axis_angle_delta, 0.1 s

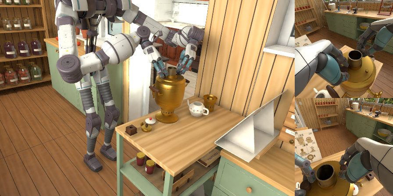R 662 -16 309, 38 33 -86, 66 -75 0, 16, tips 22 40 153, 34 76 154, 9 77 154. L 683 105 309, -28 -34 -90, -78 63 0, 16, tips 22 -40 152, 34 -75 155, 9 -76 154. Base. Camera 1365 -955 708, -59 68 -43, 74 67 5

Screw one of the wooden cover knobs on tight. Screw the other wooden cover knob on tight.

right position: 0.0 0.0 0.0; rotation: -0.40 0.71 -0.58 0.9; gripper: 0.1; thumb: 0.1 1.2 -0.3; index: -0.1 -0.5 -0.1; middle: 0.0 -0.7 -0.2
left position: 0.0 -0.1 0.1; rotation: 0.00 0.00 -1.00 1.0; gripper: 0.1; thumb: 0.0 -1.2 -0.3; index: -0.1 0.7 -0.2; middle: 0.0 0.6 -0.2
base: 0.0 0.0 0.0
